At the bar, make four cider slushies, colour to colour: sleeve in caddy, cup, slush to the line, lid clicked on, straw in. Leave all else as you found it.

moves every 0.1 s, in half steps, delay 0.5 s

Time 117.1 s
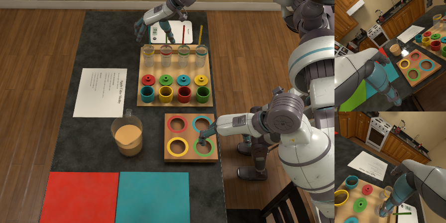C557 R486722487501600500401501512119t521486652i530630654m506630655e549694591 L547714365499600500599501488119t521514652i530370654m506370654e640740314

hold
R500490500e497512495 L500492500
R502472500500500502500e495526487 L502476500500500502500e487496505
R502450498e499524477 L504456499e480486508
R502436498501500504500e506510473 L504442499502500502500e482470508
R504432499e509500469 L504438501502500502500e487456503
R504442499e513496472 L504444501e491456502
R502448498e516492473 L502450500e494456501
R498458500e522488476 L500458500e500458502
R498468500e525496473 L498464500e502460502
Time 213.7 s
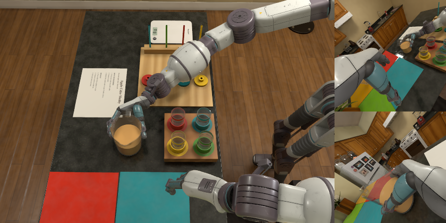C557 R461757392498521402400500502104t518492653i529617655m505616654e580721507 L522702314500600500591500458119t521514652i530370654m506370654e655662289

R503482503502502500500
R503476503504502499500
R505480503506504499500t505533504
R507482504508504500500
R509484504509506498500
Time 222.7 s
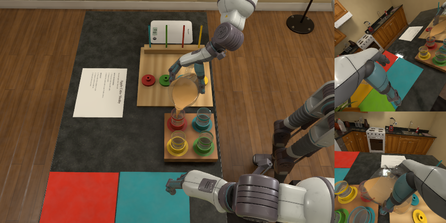C557 R518736437489591460406503534104t521491653i530616655m505615655e588641549 L522702314500600500591500458119t521514652i530370654m506370654e655662289

R500492500502500498500
R500492500502500498500
hold
R502494500502500498500
R502494500
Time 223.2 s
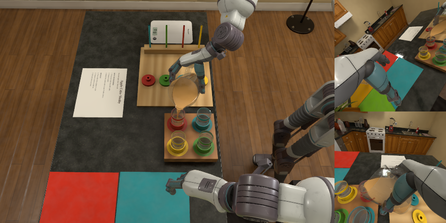C557 R518736437488591460406503534104t521491653i530616655m506615655e588641549 L522702314500600500591500458119t521514652i530370654m506370654e655662289

R500494498502500500500
R500494498502500500500
hold
hold
hold
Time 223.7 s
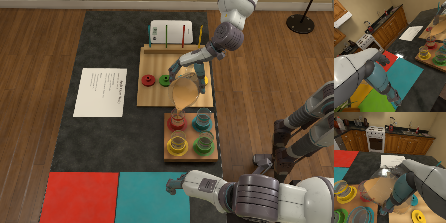C557 R518736437490592462406503534104t521491653i530616655m506614655e588640548 L522702314500600500591500458119t521514652i530370654m506370654e655662289

hold
hold
hold
hold
hold
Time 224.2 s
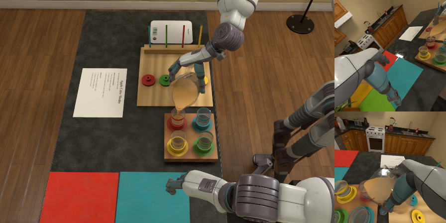C557 R518735436489592463406503534104t521491653i530616655m506614655e588639547 L522702314500600500591500458119t521514652i530370654m506370654e655662289

hold
hold
hold
hold
hold
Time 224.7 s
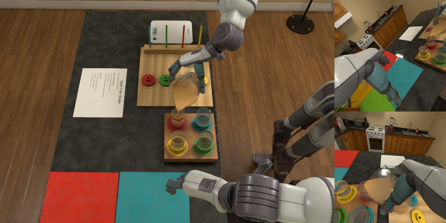C557 R518735436489592463406503534104t521491653i530616655m506614655e588639547 L522702314500600500591500458119t521514652i530370654m506370654e655662289

Rt502529504i499471499
hold
hold
hold
hold
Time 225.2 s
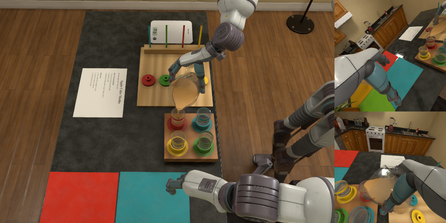C557 R518735436489592463406503534104t521491653i530616655m506614655e588639547 L522702314500600500591500458119t521514652i530370654m506370654e655662289

hold
hold
R502498502498500500500
R501500504496500501500
R503506505491500504500e502514519
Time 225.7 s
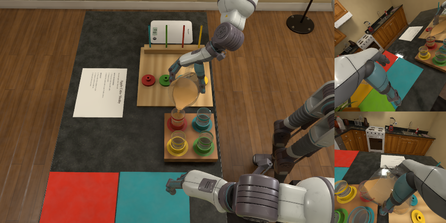C557 R518735436489592463406503534104t521490653i530615655m505614655e588639547 L522702314500600500591500458119t521514652i530370654m506370654e655662289

R503510507487500505500
R505512507487500505500
R505510507487500505500
R503508505489500504500e501522523
R501504504491500502500e502516517
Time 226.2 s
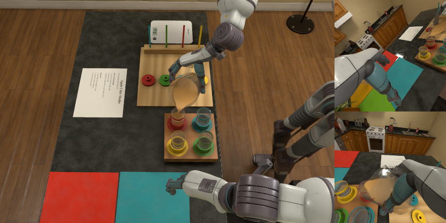C557 R518736436489591461406503534104t521490653i529615655m505614655e588640548 L522702314500600500591500458119t521514652i530370654m506370654e655662289

R502502500
hold
R504498501
R506496501
R512494501
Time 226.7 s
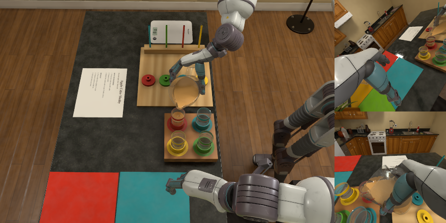C557 R519739438485586451406502534104t521490653i529615655m505613655e589647555 L522702315500600500591500458119t521514652i530370654m506370654e655662289

R520494501
R531496501e503492503
R538496503502500500500e505488503
R545494502e505488503
R549494501502500500500e507488504
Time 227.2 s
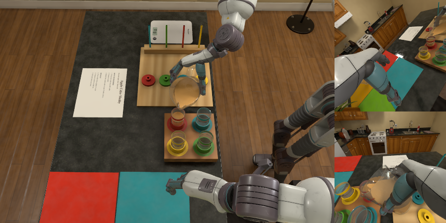C557 R519740437485585450406503533104t521490653i529615655m505613655e589648556 L522702314500600500591500458119t521514652i530370654m506370654e655662289

R551496501e506492501
R549496501502500500500e506490501
R549496501504500499500e502490498
R547496500e502490498
R541494499e502492498
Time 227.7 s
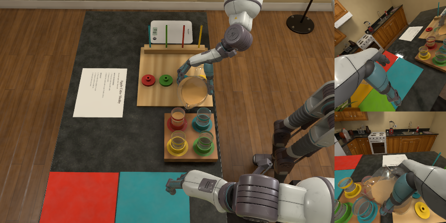C557 R528739437484585451406502534104t521490653i529615655m505613655e590647557 L522702314500600500591500458119t521514652i530370654m506370654e655662289

R533494499502500500500e504492499
R527496500e503494497
R518496502e502494498
Re502496500
hold
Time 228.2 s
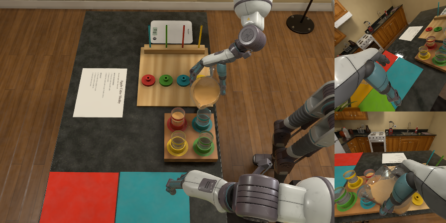C557 R540739437484586452406501534104t521490653i529615655m505613655e590645558 L522702314500600500591500458119t521514652i530370654m506370654e655662289

hold
hold
R502498500
hold
hold
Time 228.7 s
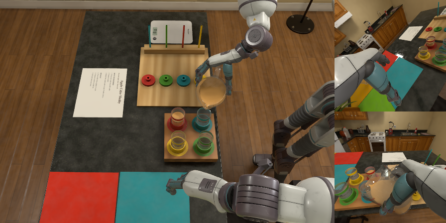C557 R545739437483587453406500534104t521490653i529615655m505613655e591645558 L522702314500600500591500458119t521514652i530370654m506370654e655662289

hold
hold
hold
hold
Rt500530504m501490499
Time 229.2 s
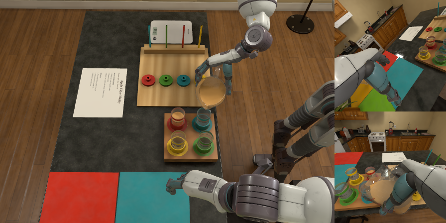C557 R545739437483587453406500534104t521490653i529615655m505613655e591644558 L522702314500600500591500458119t521514652i530370654m506370654e656662289

hold
hold
hold
R502494500502500500500
R500492500504500499500
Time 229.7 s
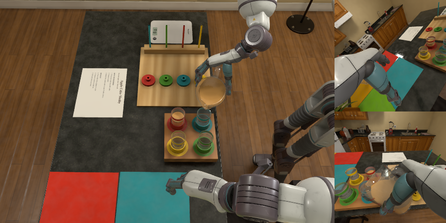C557 R545739437484587453406501534104t521490653i529615655m505613655e591645558 L522702314500600500591500458119t521514652i530370654m506370654e655662289

R500490498505500497500
R500490498507500497500
R500490498507500497500t503530505
R500488498507500497500
R500488498507500497500
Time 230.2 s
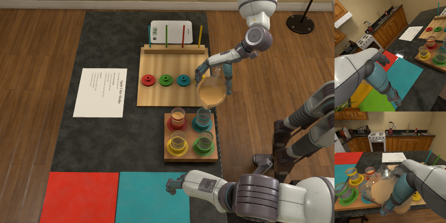C557 R545739437483587454406500534104t520490653i530615655m506613655e591644557 L522702314500600500591500458119t521514652i530370654m506370654e655662289

R500488498509500498500e503476480
R500488498509500498500e503476480
R498488498507500497500e502480484
R500490498507500497500e501484488
R500492498e501488488
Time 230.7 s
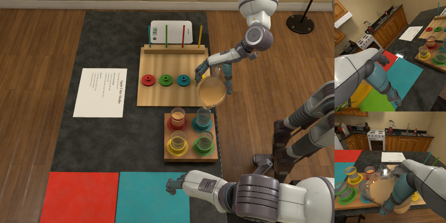C557 R544737437485590458406501534104t521489653i530615655m506613655e591641554 L522702314500600500591500458119t521514652i530370654m506370654e655662289

R500490498504500499500e502488490
Re503490495
R502494500502500498500
R500494500502500498500
R500494500
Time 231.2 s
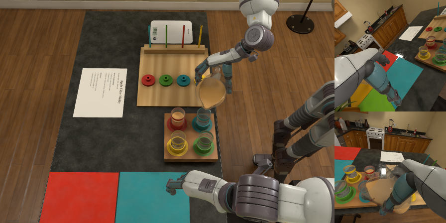C557 R544736437487592464406500534104t521489653i530615655m506613655e591637550 L522703314500600500591500458119t521514652i530370654m506370654e655662289

R500494500502500500500
R500494500502500500500
R500494500
R500494500502500498500
hold
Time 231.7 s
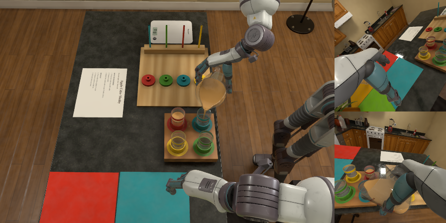C557 R544735436488593466406501534104t521489653i530615655m506613655e591635549 L522702314500600500591500458119t521514652i530370654m506370654e655662289

hold
R502494500
hold
R500494500502500498500
hold
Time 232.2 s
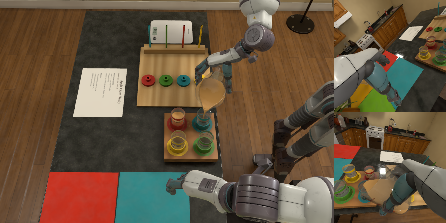C557 R544734436488594467406500534104t521489653i530615655m506613655e591634548 L522702314500600500591500458119t521514652i530370654m506370654e655662289

hold
R502496498
R502494500502500500500
R502494500
hold
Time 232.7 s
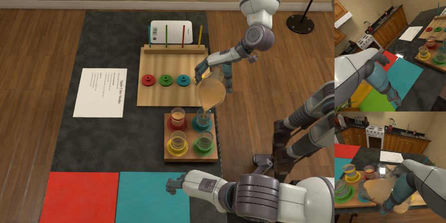C557 R544734436489594468406500534104t521489653i530615655m506613655e591633547 L522702314500600500591500458119t521514652i530370654m506370654e655662289

R500496500500500498500
R500496500502500498500
hold
hold
R500494500
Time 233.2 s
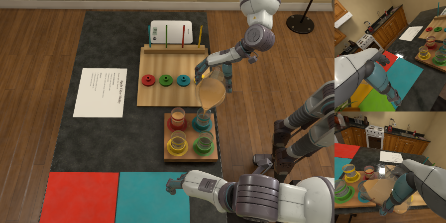C557 R544734436489594469406500534104t521489653i530615655m506613655e591633547 L522702314500600500591500458119t521514652i530370654m506370654e655662289

hold
R500494500502500498500
hold
R500494498
hold
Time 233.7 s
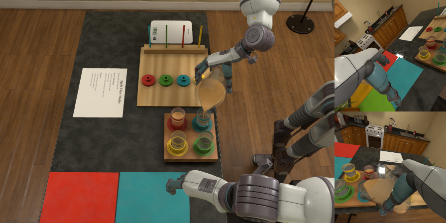C557 R544734436489595470406500534104t521489653i530615655m506613655e591632546 L522702314500600500591500458119t521514652i530370654m506370654e655662289

hold
hold
hold
hold
R500496500502500498500
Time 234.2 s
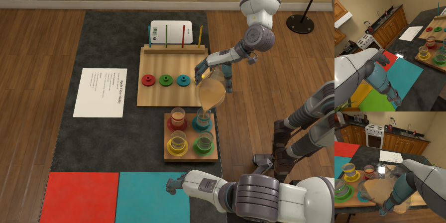C557 R544733436490595471406500534104t521489653i530615655m506613655e591632545 L522702314500600500591500458119t521514652i530370654m506370654e655662289

R500494500
hold
R500494500502500500500
hold
hold
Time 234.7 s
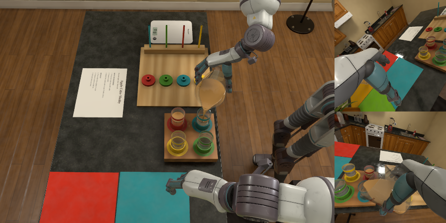C557 R544733436490595471406500534104t521489653i530615655m506613655e591632545 L522702314500600500591500458119t521514652i530370654m506370654e655662289

R502496500
hold
hold
hold
hold
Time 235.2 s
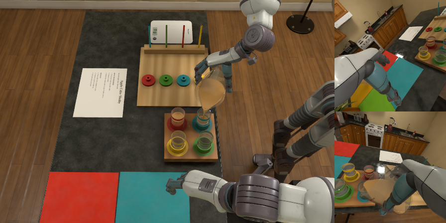C557 R544733436490596473406500534104t521489653i530615655m506613655e591631544 L522702314500600500591500458119t521514652i530370654m506370654e655662289

hold
hold
hold
hold
hold
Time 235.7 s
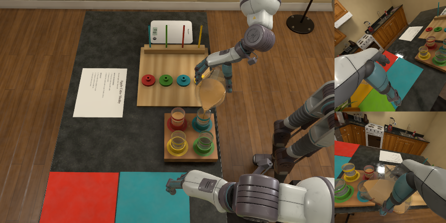C557 R544733436490596473406500534104t521489653i530615655m506613655e591631544 L522702314500600500591500458119t521514652i530370654m506370654e655662289

hold
hold
hold
hold
hold
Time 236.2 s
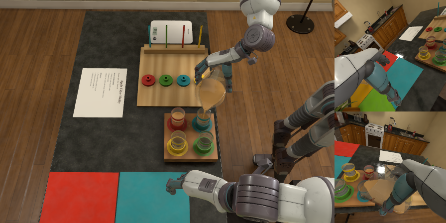C557 R544733436490596473406500534104t521489653i530615655m506613655e591631544 L522702314500600500591500458119t521514652i530370654m506370654e655662289

hold
hold
hold
hold
hold
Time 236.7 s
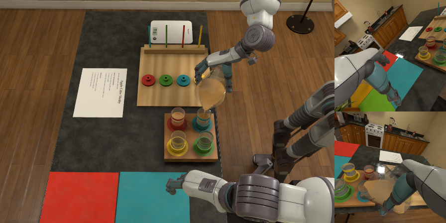C557 R544733436490596473406500534104t521489653i530615655m506613655e591631544 L522702314500600500591500458119t521514652i530370654m506370654e655662289

hold
R502498500498500500500
R502502502496500501500e500504508
R503508507491500504500e500512518
R502510509487500505500e501522525
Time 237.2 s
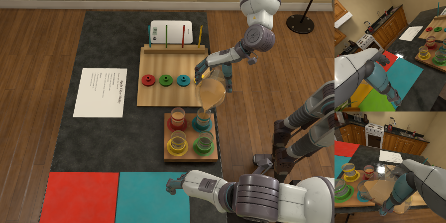C557 R544733436490596473406500534104t521489653i530615655m506613655e591631544 L522702314500600500591500458119t521514652i530370654m506370654e655662289

R504510509485500505500e501526531
R505510507487500505500e502526529
R505510507489500504500e500524527
R502506502491500502500e500516516
hold
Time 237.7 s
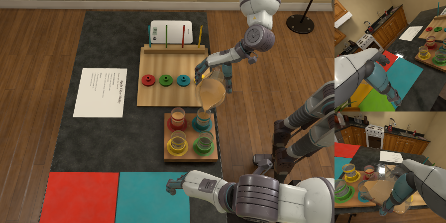C557 R544734436489594469406500534104t521489653i530615655m506613655e591632546 L522703314500600500591500458119t521514652i530370654m506370654e655662289

R500498500
hold
R503496497
R502492490
R501486480
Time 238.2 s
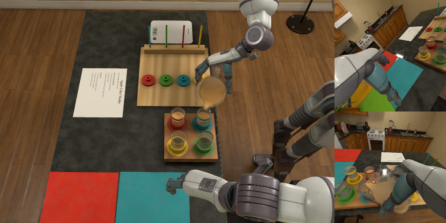C557 R545737437486590459406500534104t521489653i530615655m506613655e591638553 L522702315500600500591500458119t521514652i530370654m506370654e655662289

R499480469
R501478461502500498500e494482462
R502476455e494478455
R502472453502500500500e494478454
R503472449e493482451
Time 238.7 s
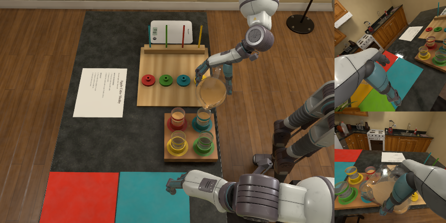C557 R545736436486590459406500534104t521489653i530615655m506613655e591639552 L522702315500600500591500458119t521514652i530370654m506370654e655662289

R503470449502500500500e495482452
R501470451e496482454
R502472455502498498500e498484456
R501476459e498488463
R499480467e499490469
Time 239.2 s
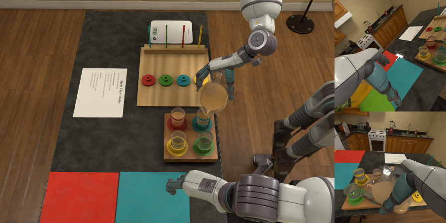C557 R545731425486591460406500534104t521489653i530615655m506613655e589635543 L522702314500600500591500458119t521514652i530370654m506370654e655662289

R499484475e501492478
R501490486
R501490494
hold
R502498500
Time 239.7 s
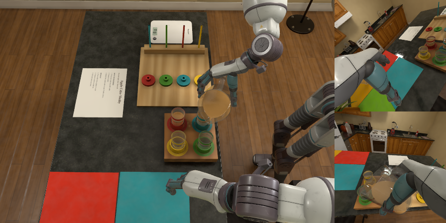C557 R545725413487591462406500534104t521489653i530615655m506613655e588631532 L522702314500600500591500458119t521514652i530370654m506370654e655662289

hold
hold
hold
hold
hold
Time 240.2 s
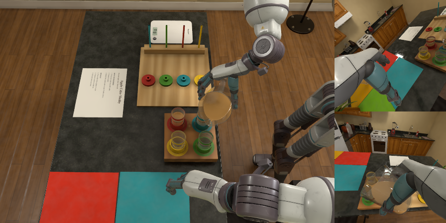C557 R545723410487591461406500534104t521489653i530615655m506613655e588630528 L522702314500600500591500458119t521514652i530370654m506370654e655662289

hold
hold
hold
R500498500502502498500
hold
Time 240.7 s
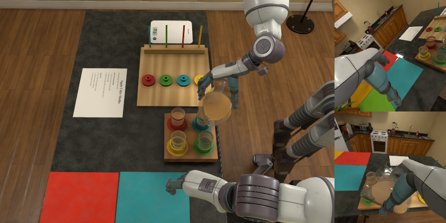C557 R545723410487591461406500534104t521489653i530615655m506613655e588630528 L522702314500600500591500458119t521514652i530370654m506370654e656662289

R500498498504500499500
R500498500504500499500
R500498498507500497500
R500498498507500497500
R501498496507500497500
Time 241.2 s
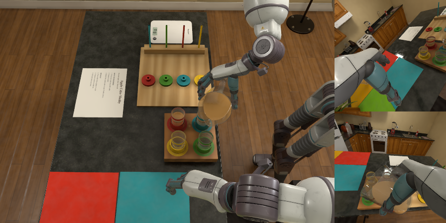C557 R545723410487592462406501534104t521489653i530615655m506613655e587630528 L522702314500600500591500458119t521514652i530370654m506370654e655662289

R498500498507500497500
R498500498507500497500
R498500498507500497500
R500498498507500497500
R500498498506500499500
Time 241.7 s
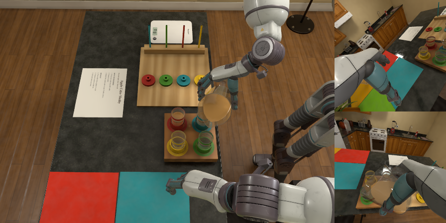C557 R545724410488593466406501534104t521489653i530615655m506613655e587629525 L522702314500600500591500458119t521514652i530370654m506370654e656662289

R500498498506500499500
hold
R500498498502500498500
R500498498502500498500
hold
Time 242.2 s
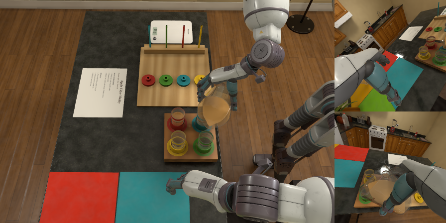C557 R544725409490595472406501534104t521489653i530615655m506613655e587629522 L522702314500600500591500458119t521514652i530370654m506370654e655662289

R500496500
R500496500502500498500
hold
hold
R500498500502500500500
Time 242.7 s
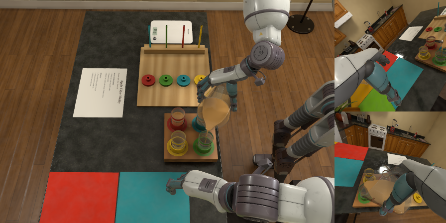C557 R544725409491596474406500534104t521489653i530615655m506613655e587628519 L522702314500600500591500458119t521514652i530370654m506370654e656662289

hold
R500496500
hold
R500496500
R500498500502500498500
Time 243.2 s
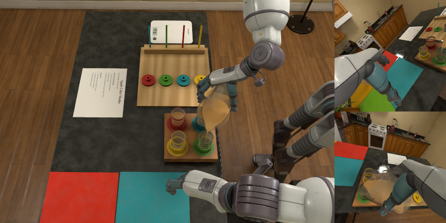C557 R544725409492597476406501534104t521489653i530615655m506613655e587628519 L522702314500600500591500458119t521514652i530370654m506370654e656662289

hold
hold
hold
hold
hold
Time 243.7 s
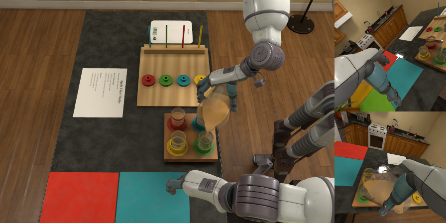C557 R544725409492597476406500534104t521489653i530615655m506613655e587628518 L522702314500600500591500458119t521514652i530370654m506370654e656662289

R500496500502500498500
Re504492493
hold
R502498498
R502498498502500500500
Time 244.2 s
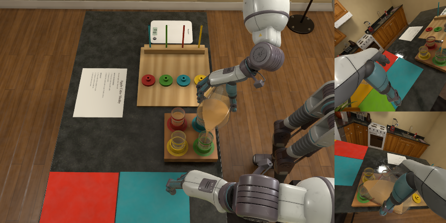C557 R544725409492597477406500534104t521489653i530615655m506613655e587628518 L522702314500600500591500458119t521514652i530370654m506370654e655662289

hold
hold
hold
R500498500502500498500
hold
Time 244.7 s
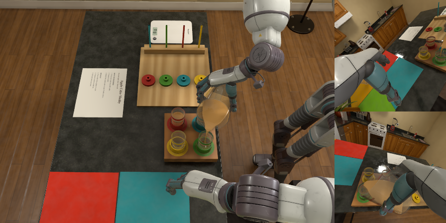C557 R544725408493597478406501534104t521489653i530615655m506613655e588627517 L522702314500600500591500458119t521514652i530370654m506370654e655662289

hold
hold
R500496500
hold
R500498498502500498500
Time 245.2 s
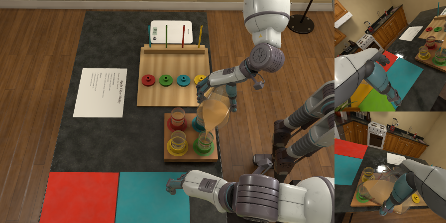C557 R544725408493598480406500534104t521489653i530615655m506613655e588627516 L522702314500600500591500458119t521514652i530370654m506370654e655662289

hold
hold
hold
hold
R500496500502500500500
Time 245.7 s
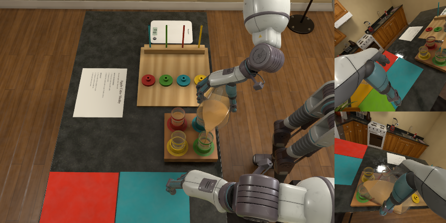C557 R544725408493598480406500534104t522489653i530615655m506613655e588627515 L522702314500600500591500458119t521514652i530370654m506370654e656662289

hold
hold
hold
hold
hold
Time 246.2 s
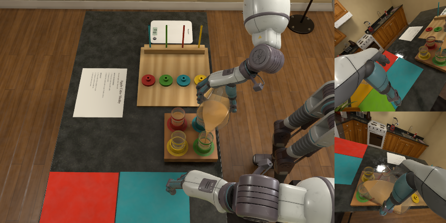C557 R544725408494598481406500534104t522489653i530615655m506613655e587627515 L522702314500600500591500458119t521514652i530370654m506370654e655662289

R500498500502500498500
hold
hold
hold
hold
